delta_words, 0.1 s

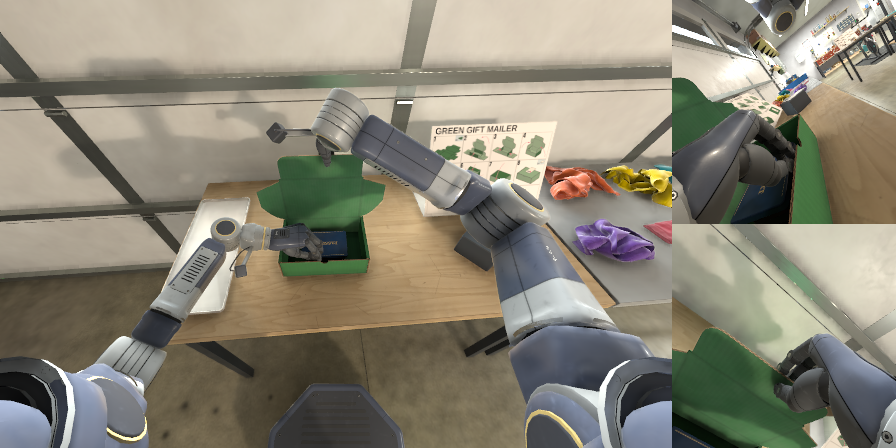R -24 333 501, -1 97 25, -10 -25 96, 0, tips 14 40 124, 23 53 125, 3 52 125, -10 40 62, -21 40 56. L -54 549 360, 59 81 3, -80 59 -12, 0, tips 15 -41 124, 23 -50 125, 6 -50 125, -10 -41 60, -21 -40 54. Base. Head 0 49. Camera 1400, 0 75 66, 100 0 0

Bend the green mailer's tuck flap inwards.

R right 0 tipaway 0t504526488i498488495m503486492r500500497l500500499 L right 0t500497499i499502499m500501499r500500500l500500500 B500500500 E500500
